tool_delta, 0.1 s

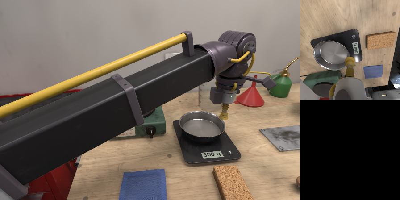R 189 297 426, 0 100 0, 8 0 -100, 40. Camera 431, -3 48 88, 100 5 0

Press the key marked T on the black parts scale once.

R523522533500500500500
